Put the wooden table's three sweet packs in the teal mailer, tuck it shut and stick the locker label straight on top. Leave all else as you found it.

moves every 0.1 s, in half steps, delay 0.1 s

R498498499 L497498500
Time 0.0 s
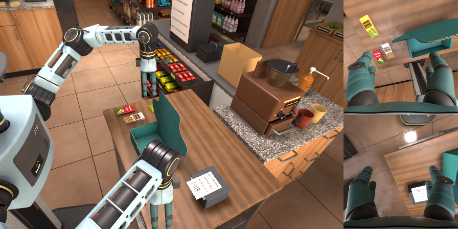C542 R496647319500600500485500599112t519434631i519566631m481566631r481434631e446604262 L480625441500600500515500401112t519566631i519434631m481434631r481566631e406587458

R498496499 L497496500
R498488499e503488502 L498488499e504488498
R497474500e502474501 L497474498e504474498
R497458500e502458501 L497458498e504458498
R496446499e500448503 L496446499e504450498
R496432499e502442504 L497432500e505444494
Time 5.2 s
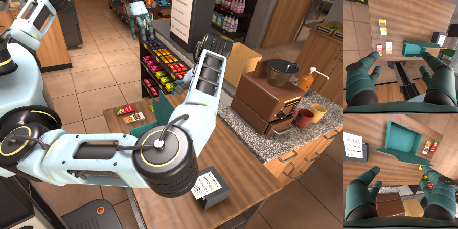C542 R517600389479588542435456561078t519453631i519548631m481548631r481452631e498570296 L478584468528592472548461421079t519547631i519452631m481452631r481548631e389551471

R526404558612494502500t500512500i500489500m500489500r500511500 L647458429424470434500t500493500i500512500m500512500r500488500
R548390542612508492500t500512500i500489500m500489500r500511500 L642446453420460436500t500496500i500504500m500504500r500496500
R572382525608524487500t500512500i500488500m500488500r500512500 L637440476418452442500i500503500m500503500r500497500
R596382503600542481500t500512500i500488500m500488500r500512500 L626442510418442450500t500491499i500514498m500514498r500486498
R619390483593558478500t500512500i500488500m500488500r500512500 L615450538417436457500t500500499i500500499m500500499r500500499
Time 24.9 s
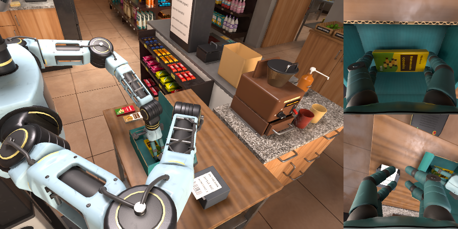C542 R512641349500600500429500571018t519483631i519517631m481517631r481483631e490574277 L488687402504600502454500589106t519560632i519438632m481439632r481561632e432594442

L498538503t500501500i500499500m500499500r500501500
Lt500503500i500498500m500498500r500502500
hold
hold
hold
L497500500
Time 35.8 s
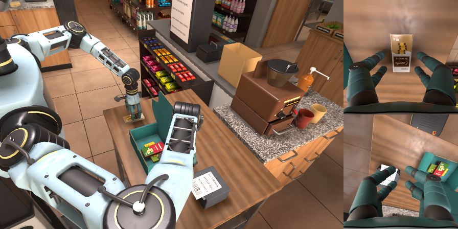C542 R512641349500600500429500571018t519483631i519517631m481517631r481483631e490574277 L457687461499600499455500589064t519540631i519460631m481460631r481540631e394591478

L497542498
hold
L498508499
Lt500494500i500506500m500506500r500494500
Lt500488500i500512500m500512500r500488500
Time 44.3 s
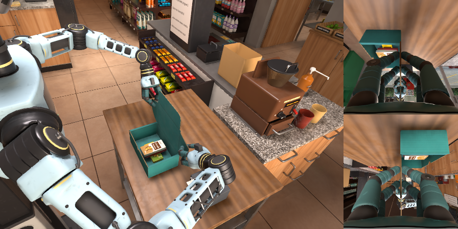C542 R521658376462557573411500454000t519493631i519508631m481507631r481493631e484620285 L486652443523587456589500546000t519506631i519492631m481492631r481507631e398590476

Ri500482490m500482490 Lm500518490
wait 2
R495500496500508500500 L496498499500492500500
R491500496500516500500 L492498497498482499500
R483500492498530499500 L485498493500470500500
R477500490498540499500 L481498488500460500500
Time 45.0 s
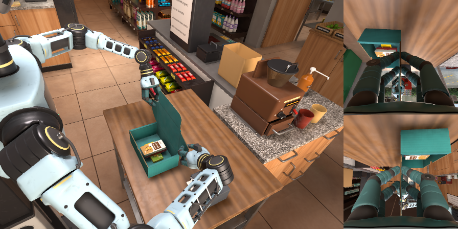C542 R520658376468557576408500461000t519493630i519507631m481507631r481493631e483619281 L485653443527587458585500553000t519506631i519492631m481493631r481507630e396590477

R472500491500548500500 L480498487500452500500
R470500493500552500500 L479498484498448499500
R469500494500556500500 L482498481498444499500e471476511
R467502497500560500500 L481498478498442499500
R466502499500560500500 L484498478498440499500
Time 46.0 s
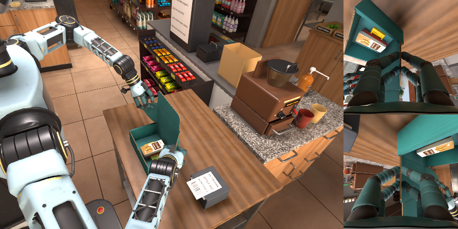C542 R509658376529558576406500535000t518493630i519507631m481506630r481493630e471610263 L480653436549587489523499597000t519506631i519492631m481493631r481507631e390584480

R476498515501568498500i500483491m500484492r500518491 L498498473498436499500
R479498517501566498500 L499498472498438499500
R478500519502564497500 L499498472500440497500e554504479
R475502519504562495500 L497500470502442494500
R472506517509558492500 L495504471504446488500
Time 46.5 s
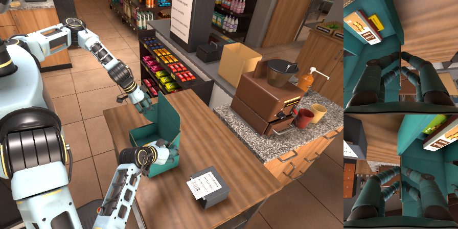C542 R505658379559556557430501572000t518493630i519507630m481507630r481493630e452637274 L480653431550586511480499598000t519506631i519492631m481493631r481507631e399585476

R471510515514552485500 L490508470506450482500
R471516511517544478500 L485514471509458474500
R471520505519536472500 L479518471512466469500
R473524499523526467500 L475522473515476464500
R474528495524516463500 L471528475519486459500
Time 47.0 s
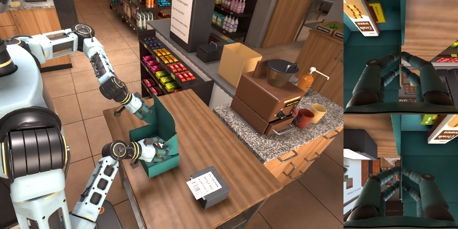C542 R500661380582540541455500589000t518493631i519506630m481508631r481494630e433647285 L477655426558575531453500588000t519506631i519493631m481493631r481507631e407591471

R475532493524506458500 L470532480520492457500
R476536492523502457500 L471536483520498457500e521552473
R479534494520498460500 L474536485520500460500e521548473
R482530497518498466500 L477532487517500465500e521542473
R487524497515498474500 L483526489513500473500e517538475
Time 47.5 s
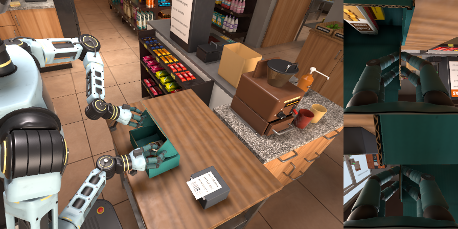C542 R497667379590510543457499590000t518493631i519506630m481507631r481494631e426646283 L472661423576551541451502587000t519506631i519492631m481493631r481507631e412601466

R491516498512498481500 L488518493510500480500
R493508500 L492512497
hold
hold
hold
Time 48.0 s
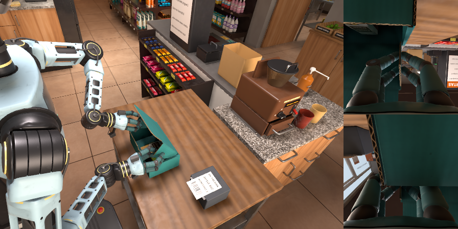C542 R496669378590500544456498590000t519493631i519507630m481507630r481493631e428646283 L471663422580542543451502587000t519506631i519492631m481493631r481507631e413604464

Lt500488494m500517491
Rt500518490i500475484m500474484r500526483 L497500500t500494497i500509496m500508496r500492496
Rt500523485i500468476m500467476r500533475 L496500499t500501500i500499500m500499500r500501500
Ri500467476 L494498498t500502500i500498500m500498500r500502500
Rr500533475 L489496494t500504500i500496500m500496500r500504500
Rt500522486m500467475 L466484482t500507500i500494500m500494500r500506500
L444470475500502500500t500503500i500498500m500497500r500503500
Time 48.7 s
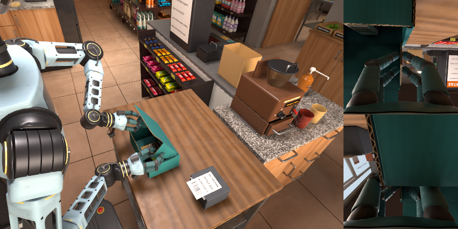C542 R496669379590500544456498590000t519494630i519506630m481506630r481494630e428646283 L469662421580542543451502587008t519512632i519488631m481489631r481511631e413605464

L432464491503514502500t500514499i500487500m500487500r500513500
L435464523505528506500t500527498i500477500m500476500r500523500e431456563
L452472569507548513500t500528499i500473500m500473500r500527500e354422602
R497500500 L472476602508562519500t500517500e278400612
L495472605511570526500e258400582
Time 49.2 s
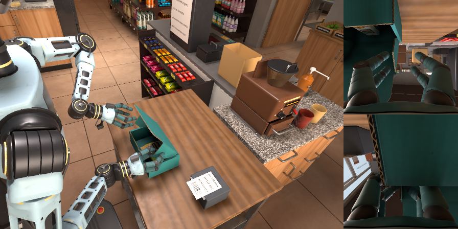C542 R496669378590500544456498590000t518494630i519506630m481506630r481494630e428646283 L459657427584547527472496596063t519541631i519463631m481462631r481537631e394595477

Re499502502 L517462586514572531500e294412542
L541448552519570537500e380420512
L562436525522568540500t500499500e471406495
L576426506523564543500r500501500e545382481
L582424498526562545500e585360464
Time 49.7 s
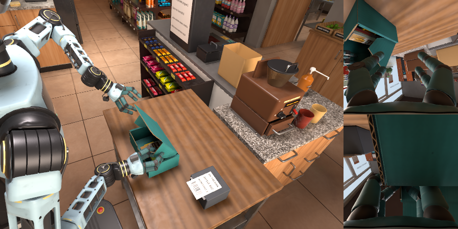C542 R495669379590500544456498590000t518494630i519506630m481506630r481494630e428646283 L466648439574567495523482596068t519542631i519459631m481458631r481541631e372575482

L582424492526558545500e602368449
R501500498501500498500 L582428485528558546500e603412451
L579436460526556548500e614464454
L573448430524556551500e633494445
L562466396520550553500e644498427
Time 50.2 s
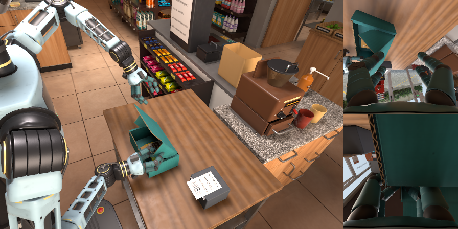C542 R495669379590500544456498590000t518494630i519506630m481506630r481494630e428646284 L483635435543589488564480574067t519542631i519458631m481458631r481542631e395559472

L552482373518542549500e650500403
R500500497 L544494360518534546500e644506384
L541502358517530543500e634516368
L537508362517526541500e621530358
L530512375515524537500e601540358
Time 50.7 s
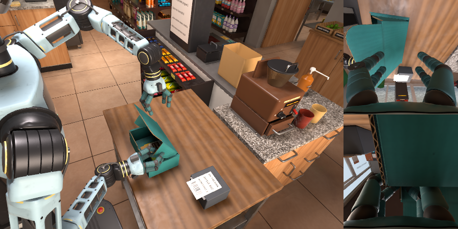C542 R495669379590500544456498590000t518494630i519506630m481507630r481494630e428646284 L492634409507599493584497554067t519542631i519458631m481458631r481542631e423561449

L510514404511518526500
L489516439
L476518466
L469524481
L470530487
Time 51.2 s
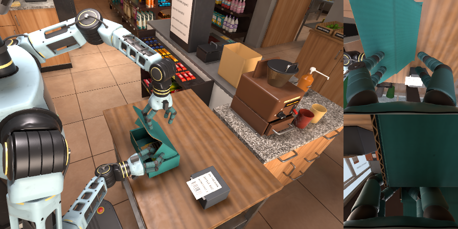C542 R495669378590500544456498590000t519494630i519506630m481506630r481494630e428646283 L492637396496600498588505547066t519542631i519460631m481460631r481542631e431564437

L471538488i500498500m500498500
L476544489i500497500m500497500
L480550493e504512501
L488550496i500496500m500496500
L494548501
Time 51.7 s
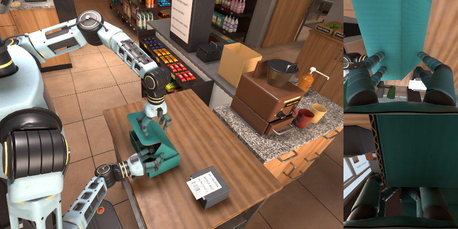C542 R495669378590499544456498590000t519494630i519506630m481506630r481494630e429646283 L488645394495600497588505547066t519542631i519460631m481459631r481542631e432566438

L500544503
Rt500518490i500473482m500472482r500528481 L504540505500500500500m500498501
Rt500507497i500489494m500489494r500512494 L505538506494500511500
R496496499t500499500i500501500m500501500r500499500 L505536506487498523500i500499501
R493498500t500497500i500503500m500503500r500497500 L505528506487498523500
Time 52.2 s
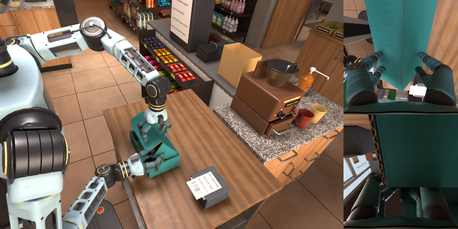C542 R496669378590499544456498590000t519492630i519507630m481508630r481493631e428646283 L488653394489599495588512546070t519542631i519456631m481455631r481542631e434574437

R488498496t500497500i500503500m500503500r500497500 Lm500502500
R465498486 L499508504496500505500i500502501
R438500473 Li500503500m500504500
R410500459 Lt500499500i500501500m500501500r500499500
R396500448502500501500t500497499i500505500m500504500r500496499 Lt500495500i500507500m500507500r500492500
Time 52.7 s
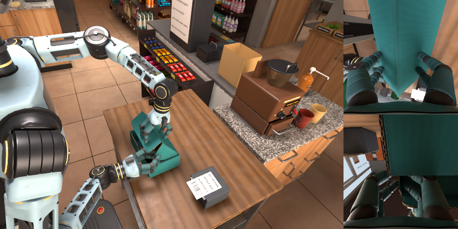C542 R488669374590500544456498590005t519489630i519510630m481511630r481488631e425644279 L489655394482598490586520546071t519542631i519454631m481454631r481542631e435578435

R422498428516504509500t500494500i500507500m500506500r500493499 L499508504502500497500t500494500i500509500m500509500r500490500
R463500406533506520500m500506500 L502516504504500495500
R513500391550508530500t500496501i500504501r500496501 L500524503504500491500
R547500390559510538500 L500530503507500488500i500506500r500495500e495492504
R567504405566512543500 L496534502509500482500t500501500i500503500m500503500r500499500
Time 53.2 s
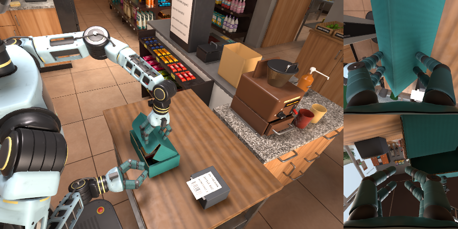C542 R481669356591504541461472588018t519483631i519517631m481517631r481482631e427633265 L489658394486599493587515546064t518537631i519457631m481457631r481535631e435578435

R576506424569512545500i500501500 L494534501510500480500i500502500m500502500r500502500
R579510447570512546500m500501501 L490534500513500477500t500502500i500501500m500501500r500503500
R578512461570514546500 L488534499515498474500t500502500i500500501m500500501r500503500
R578514474569514545500 L485532496516500469500
R577514481569512545500 L485530496517500468500t500502500i500501500m500501500e497480498
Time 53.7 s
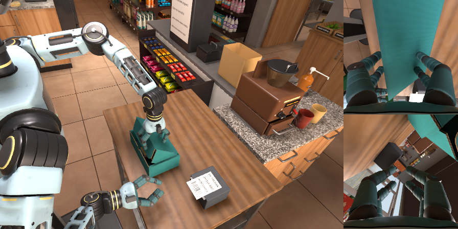C542 R497672344591514538485424564019t519482631i519518631m481518631r481482631e437625258 L488664393503600502588497547069t518539631i519454632m481454631r481539631e434573436

R577516486569512545500 L484530498517500468500i500501500m500501500r500501500e499494502
R577516486569512545500 L485528496515500471500e499504504
R572516485564512544500 L488524499511500476500e502508501
R567514485560510541500 L491516498507500480500t500498500i500504500m500504500r500498500e502508501
R549508489544508528500 L494510501505500486500t500496500i500507500m500507500r500495500
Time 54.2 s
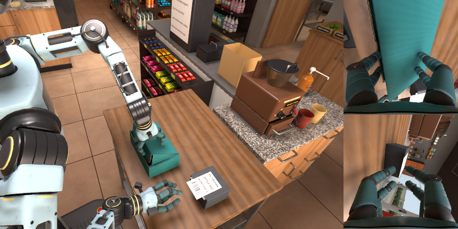C542 R513675341588524540516404522019t519482631i519518631m481518631r481482631e443622257 L486669392521597511586476546072t518541631i519453631m481453631r481540631e434573436

R526504495525504517500 Li500508500m500508500r500494500
Lt500497500i500506500m500506500r500495500
Lt500498500i500503500m500503500r500497500
Lt500499500i500501500m500501500r500499500
Li500500501
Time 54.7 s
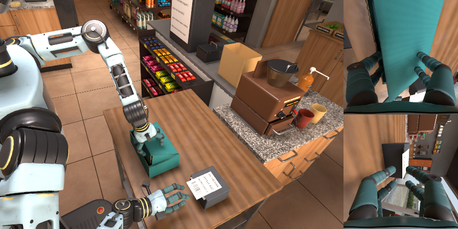C542 R517676340587526542523403511019t519482631i519518631m481518631r481482631e445621257 L486669392525596513585472545068t518540631i519456631m481456631r481540631e434573436

L498500503499500504500t500499500i500501500m500501500r500499500
L496498502496500509500t500499500i500501500m500501500r500499500
L494498501492500517500t500502500i500499500m500499500r500501500
L491496498489500521500t500504500i500497500m500497500r500503500
L490498497486500525500t500508500i500494500m500494500r500508500
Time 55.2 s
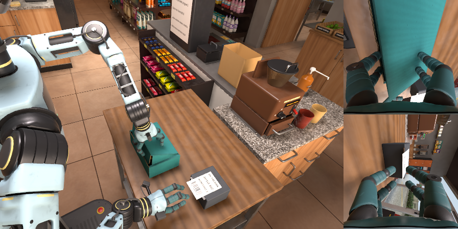C542 R517676340587526542523403511019t519482631i519518631m481518631r481482631e445621257 L485669392517598510587480546075t518543631i519452631m481453631r481543630e434575437

L485504496485500526500t500508500i500496500m500495500r500508500
L486512495486500525500t500506500i500499500m500499500r500507500
L488518496489500521500i500502500m500502500r500504501
L491518498491500516500i500502500
L493510500i500501500r500499501
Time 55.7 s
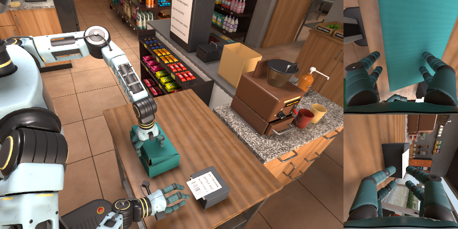C542 R516676340587526542523403511019t519482631i519518631m481518631r481482631e445621257 L483670391502600502588497547086t519552631i519450631m481450631r481552631e434580439

L487498497t500494501i500506501m500507501r500491501
L470482493t500490501i500511501m500512501r500484501
L448476485t500488501i500514501m500515501r500481501e493468510
R496498499 L430478479t500492500i500509500m500508500r500489500
L427492480t500504499i500493499m500492499r500507499
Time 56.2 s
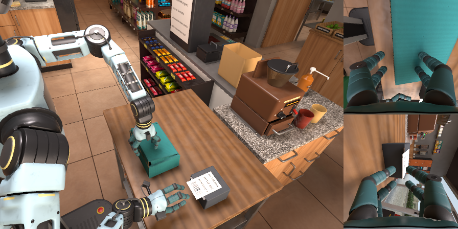C542 R517676340587526542523403511019t519482631i519518631m481518631r481482631e445621257 L476668388501600500588499547063t519541632i519462632m481463632r481537632e433577441

L443512486t500508499i500488499m500487499r500512499
L463530492
L478542496t500503500r500506499
L487540497m500498500r500503500
L493528500
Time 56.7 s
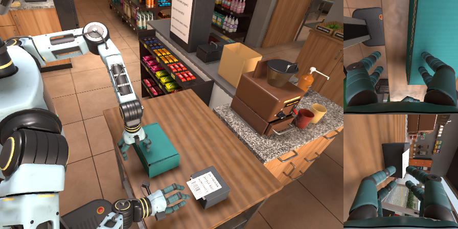C542 R517676340587526542523403511019t519482631i519518631m481518631r481482631e445622257 L469673386501600500588499547083t518550631i519451631m481451631r481550631e433578441

R497498500 Lr500500501
hold
Lt500499501
Lt500498501r500498500
R500500503 L499502502
R517502513 L505478506r500498500
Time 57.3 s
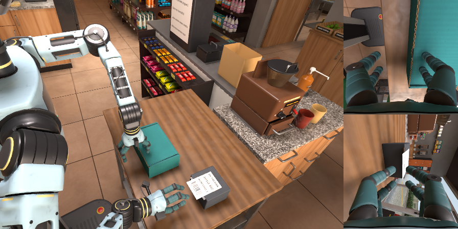C542 R516676340587526542523403511019t519482631i519518631m481518631r481482631e445622257 L468674386502600501588498547083t518550631i519451631m481451631r481550631e433578440

R536506525t500504500i500495500m500494500r500505500 L517448513500500500500r500498500e493472510
R553508533t500505500 L550428533503500492500r500499500e490460510
R556508535t500505500i500495500m500494500r500505500 L581428555508500483500
R542506527t500505500i500495500m500494500r500505500 L609444571513500477500t500501499
Rt500505500i500495500m500494500r500505500 L625458583515498471500r500501500e500490497
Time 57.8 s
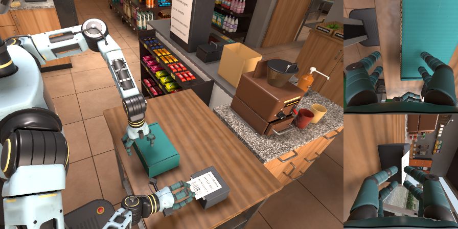C542 R525678345587525541523403511009t519487631i519513631m481512632r481487631e448628263 L478664392506600503588493547082t518548632i519451631m481451631r481549631e431573443

Rt500505500i500495500m500494500r500505500 L633468589517498468500e504498491
Rt500505500i500495500m500499499r500505500 L634472592518500466500e508506486
Rt500503500i500499500m500497499 L627474587517500468500e511512483
Rt500502499i500494498m500492497r500505498 L614478578516500469500e513516480
Rt500504497i500489494m500487494r500508495 L579484555511500479500
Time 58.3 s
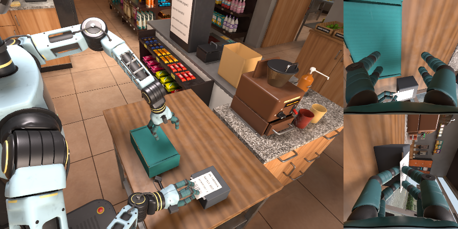C542 R527678347587526542523403511000t519494631i519510632m481509632r481494631e448629263 L505658410526596514584470545083t518549631i519451631m481451631r481549631e432574440

Rt500506496i500486493m500485493r500511494 L541490532
Ri500488494
hold
R493500500
Rt500505498 L497498500501500498500
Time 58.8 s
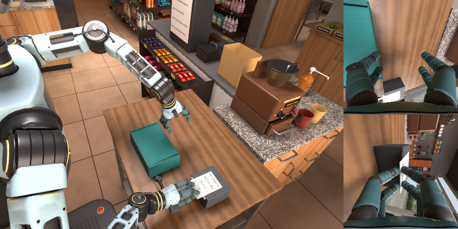C542 R528678347587525542523403511000t519495630i519508631m481508631r481495630e448629264 L513656415533593518582463544083t518549631i519451631m481451631r481549631e433574439

R493488500
R497464500
R498438503
R498418506
R488412519499498502500e536456480
